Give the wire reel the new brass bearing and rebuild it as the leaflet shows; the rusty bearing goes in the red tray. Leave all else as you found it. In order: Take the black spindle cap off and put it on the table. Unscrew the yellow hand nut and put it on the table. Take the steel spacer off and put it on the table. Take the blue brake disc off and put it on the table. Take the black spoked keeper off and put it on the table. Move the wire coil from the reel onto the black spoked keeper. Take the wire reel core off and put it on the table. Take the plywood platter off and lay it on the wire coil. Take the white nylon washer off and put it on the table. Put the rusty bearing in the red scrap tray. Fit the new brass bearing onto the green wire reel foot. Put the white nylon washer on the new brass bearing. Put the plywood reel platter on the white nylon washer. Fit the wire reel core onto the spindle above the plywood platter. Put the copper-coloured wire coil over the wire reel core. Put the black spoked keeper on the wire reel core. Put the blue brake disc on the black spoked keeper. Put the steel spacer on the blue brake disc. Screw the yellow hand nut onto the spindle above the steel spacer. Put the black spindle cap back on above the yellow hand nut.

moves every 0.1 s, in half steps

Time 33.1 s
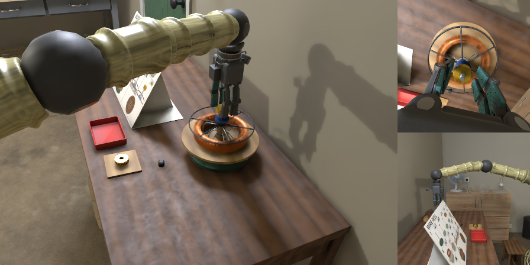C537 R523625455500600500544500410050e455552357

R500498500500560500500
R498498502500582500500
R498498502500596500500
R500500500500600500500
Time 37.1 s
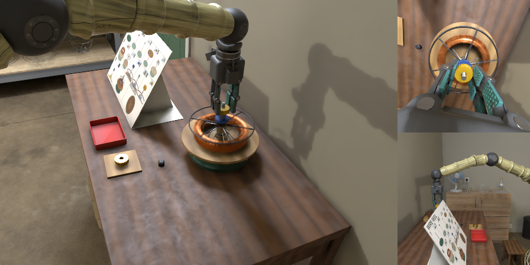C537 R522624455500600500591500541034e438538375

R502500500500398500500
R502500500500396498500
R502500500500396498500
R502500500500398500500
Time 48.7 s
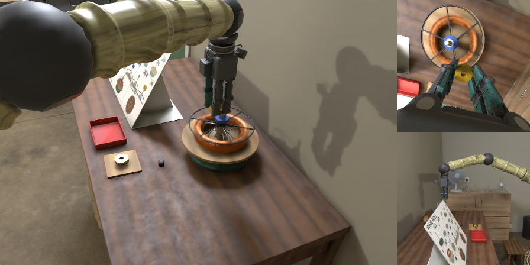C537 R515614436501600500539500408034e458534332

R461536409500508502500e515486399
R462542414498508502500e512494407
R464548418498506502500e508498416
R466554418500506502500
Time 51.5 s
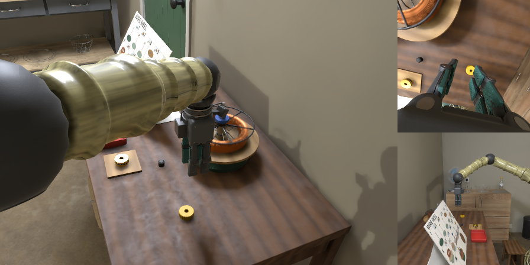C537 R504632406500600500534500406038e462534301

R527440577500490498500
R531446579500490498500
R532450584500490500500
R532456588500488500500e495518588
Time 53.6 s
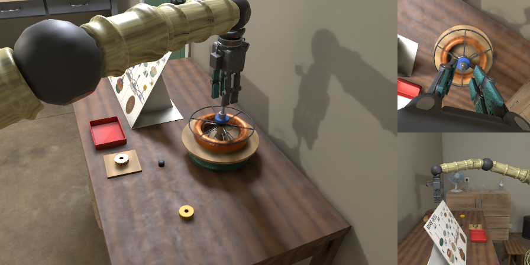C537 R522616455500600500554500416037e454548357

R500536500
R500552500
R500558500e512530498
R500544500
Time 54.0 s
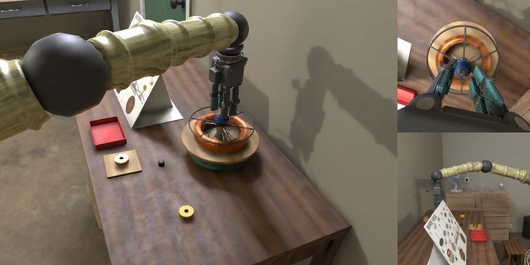C537 R523628455500600500554500416038e455552357

R500526502
R498510502
hold
hold
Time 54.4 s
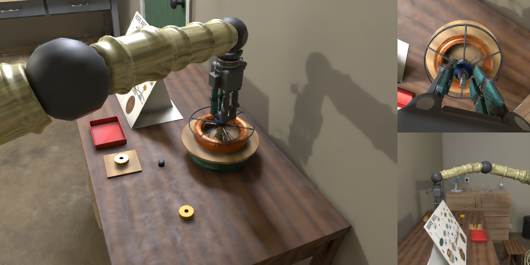C537 R523630456500600500554500416038e456554357

R498498498500500500474
hold
hold
hold
R500500500
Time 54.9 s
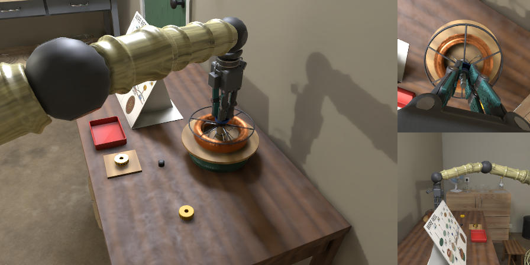C537 R522630456500600500554500416018e456554357

R500500500500500500493
hold
hold
R500478500
R500456500
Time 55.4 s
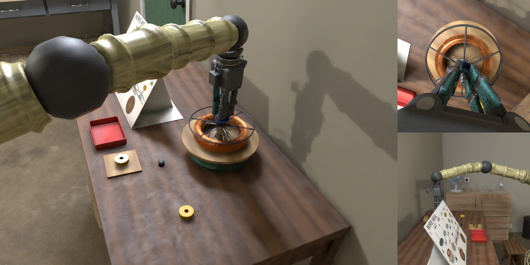C537 R522627456500600500554500416018e456554357

R500428498
R497412495
R478426470500504500500
R458456443500508500500
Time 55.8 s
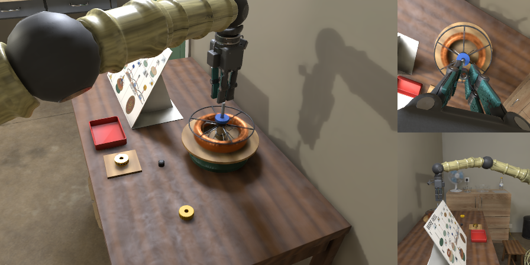C537 R519612451501600500552500415018e454544353

R445486423500510500500e521442388
R439510418500512502500e519456386
R437526420499512504500
R439530420499510504500
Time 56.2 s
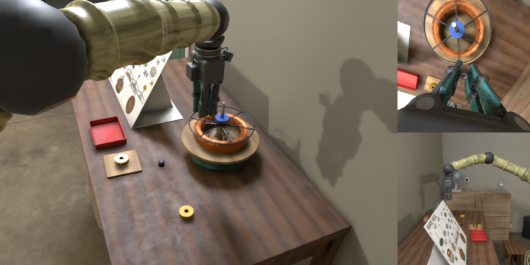C537 R507615434501600500545500411018e458532329

R439534420500510502500
R441540423500510502500e507488414
R442546425500510502500e505494422
R444554427498510502500e505500428
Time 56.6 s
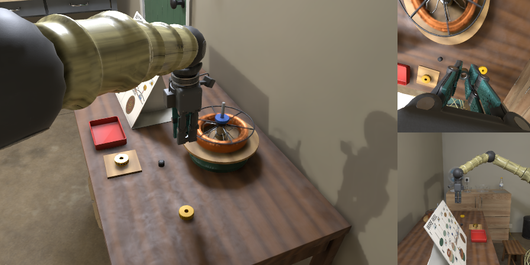C537 R494625416501600501538500407018e459529310

R445558431498510502500
R449564434500510502500
R454568439500508502500
R458576445500508500500
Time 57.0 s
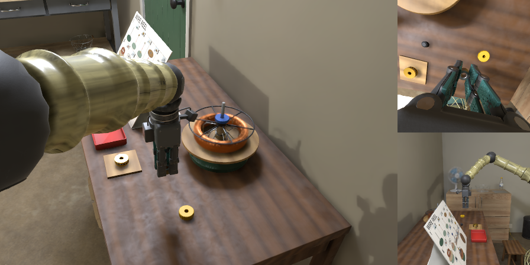C537 R484640402500600500531500405018e460530297

R464586456500506500500e511528477
R473590466500504500500
R483586477
R492572489500502500500
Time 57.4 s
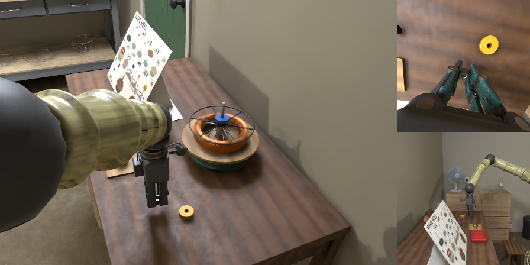C537 R479659395500600500529500404018e463536295

R494548497
R498524500500500500520
R498508500e504510499
hold
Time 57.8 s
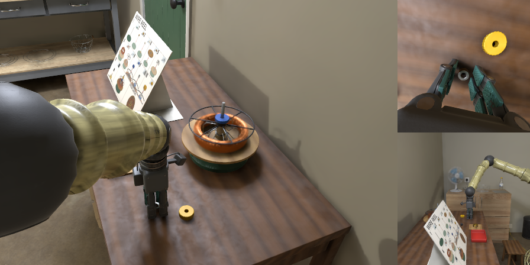C537 R478664395500600500528500404038e464539297

hold
hold
hold
R500478500
R502454502
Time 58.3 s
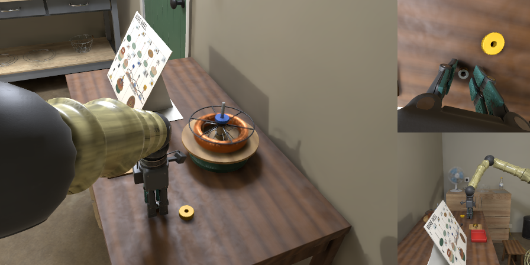C537 R479661395500600500528500404038e464538296

R506426511
R513406520500500500520e485470490
R523402534e488474502
R532410545e491476523
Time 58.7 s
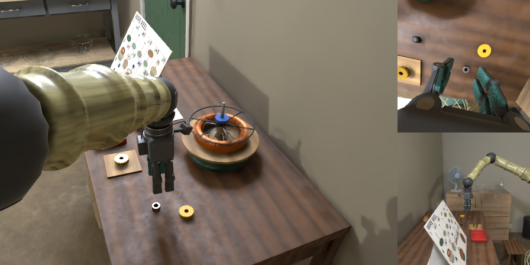C537 R482641401500600501528501404058e461532294

R540420556e494482542
R545428565e494486554
R548436570e495492562
R552442572e496496570
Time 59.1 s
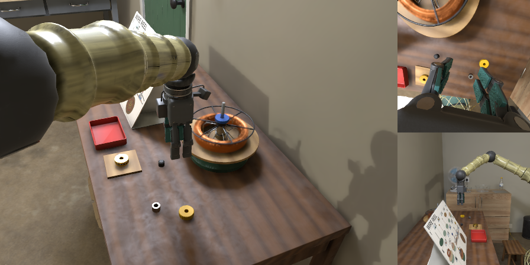C537 R493626415500600500528500404058e459528305

R554448575e497502576
R555452577e496508580
R557458579e495514588
R559464581500498498500e492522594
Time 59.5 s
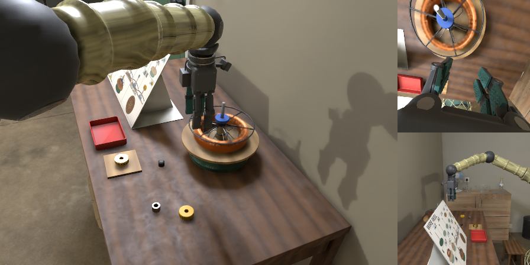C537 R506616432499600500529500404058e458530323

R561472582e491532602
R560478584e488542607
R559490581
R556502575
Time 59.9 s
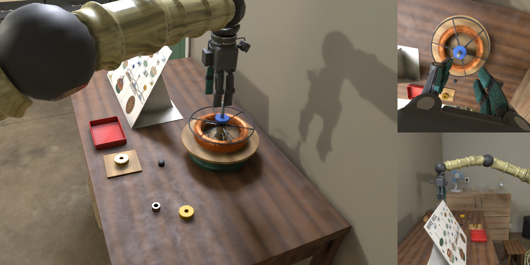C537 R519612450499600500529500404058e455540347

R537516550
R517524523
R506514503
hold
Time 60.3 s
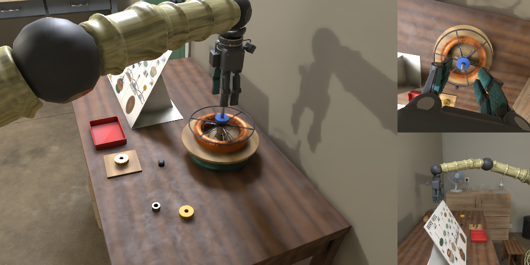C537 R523615455500600500529500404058e453547358

R500500502
hold
hold
hold
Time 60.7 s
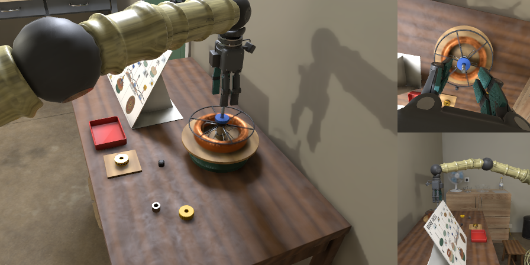C537 R523615456500600500529500404058e453547358

hold
R498498500
R498500500
R498512498
R500526500
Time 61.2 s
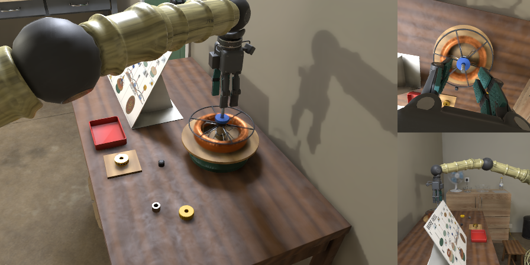C537 R522617455500600500529500404058e453547358

R500546500
R500558500
R498554500
R498544500
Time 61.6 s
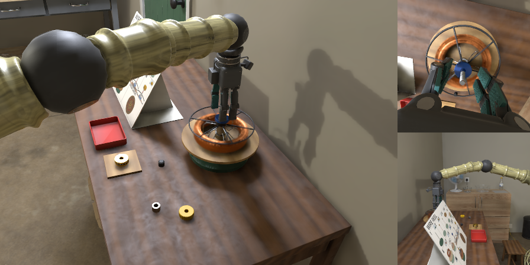C537 R523629455500600500529500404058e455552358

R498530500
R500516500
R498506500
hold
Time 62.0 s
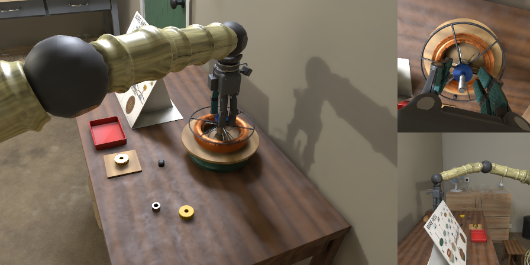C537 R522633455500600500529500404058e455553358

hold
R500498502500500500473
hold
hold
hold
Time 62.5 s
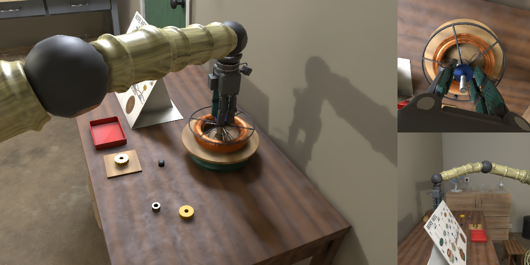C537 R522632456500600500529500404038e455553358

hold
hold
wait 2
R500480498
R500456498e499486494
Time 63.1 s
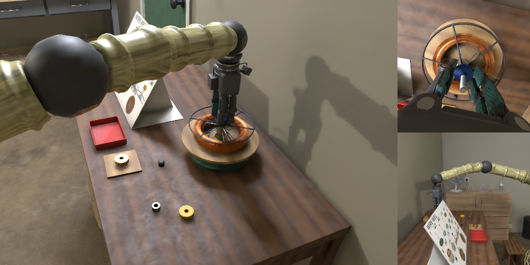C537 R522631456500600500529500404038e455553358

R498426498
R494412499
R473420502
R447442506
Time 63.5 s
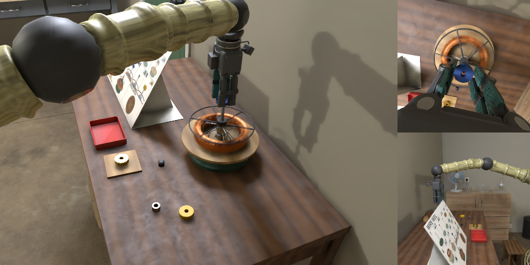C537 R520615455500600500529500404038e453545356

R424478511
R409512515e498466473
R405536516
R407544515
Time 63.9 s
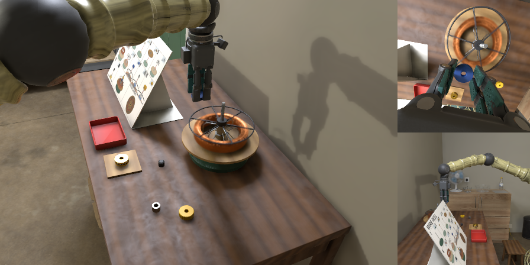C537 R502616458501600500529500404038e452536351

R409550513500502502500
R413556513
R421564513
R428572512e501512508
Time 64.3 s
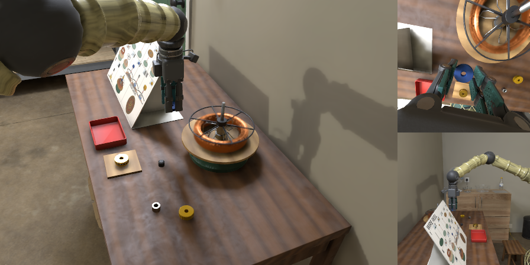C537 R483628461501600500528499404038e451534351

R434578510e504522513
R442584508
R452590507
R463594507
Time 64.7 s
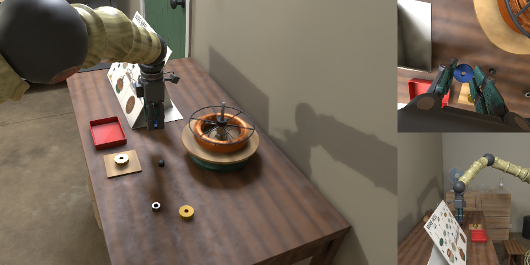C537 R470647462500600499528499404038e451539356

R479586503
R490572501
R496546499e507528507
R498526500502500500520
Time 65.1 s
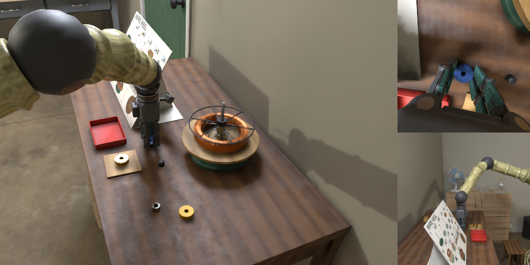C537 R467663463500600499528499404038e452546360

R500510500
hold
hold
hold
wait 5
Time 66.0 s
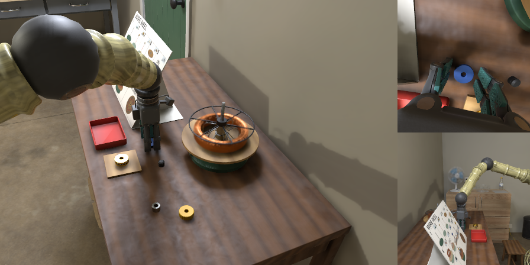C537 R467665463500600500528500404058e452547359

R500480500
R502456498
R508428497500502500500
R519408497500504500488
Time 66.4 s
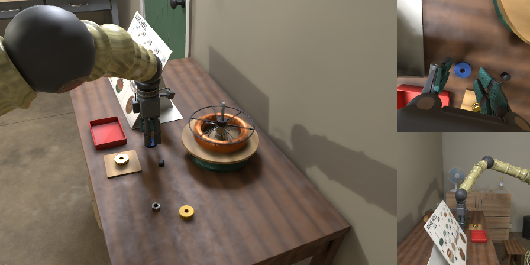C537 R468656462500600500528500404058e451542357

R531402496498504500500e498466475
R543408494498506500500
R556416492500508500500
R564420491500508500500
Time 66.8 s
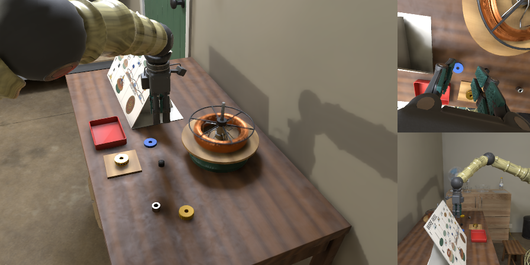C537 R477635461500600500523500403046e451535352

R570426488500508500500
R576434489500510500500
R585442488498512500500
R587448487498512500500
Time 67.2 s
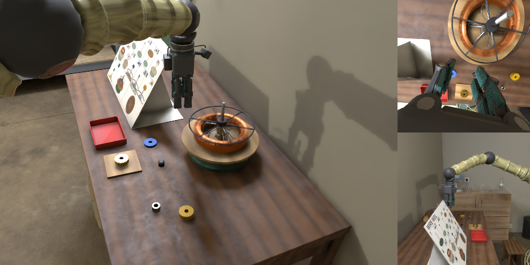C537 R494620459500600500516500401046e451534351

R591456487500512500500e506524511
R593464485500512498500e508532515
R591480485500512498500
R585494488500512498500
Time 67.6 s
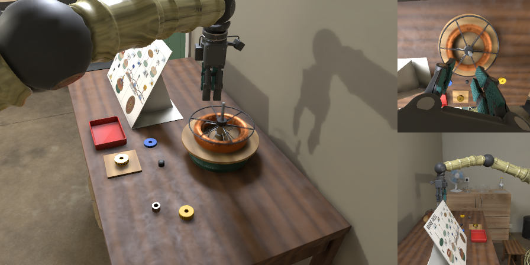C537 R515612456499600500507500400046e452540354

R553512494
R522522499498502498500
R506516501
hold
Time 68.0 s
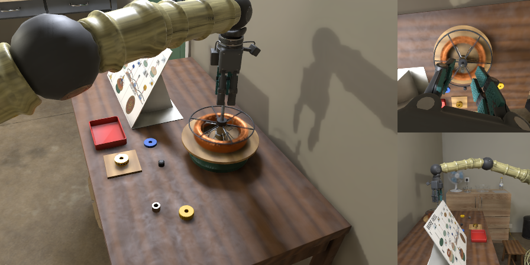C537 R523615455500600500503500400046e452546358

hold
hold
hold
R498514502
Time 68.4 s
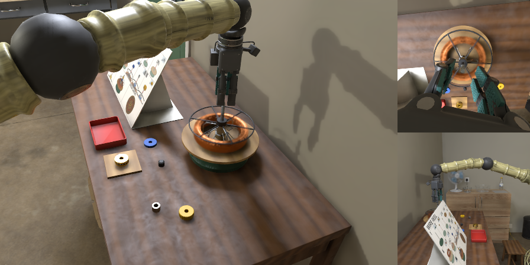C537 R523616455500600500503500400046e452546358

R496532501
R498554502
R498566500
R500564500
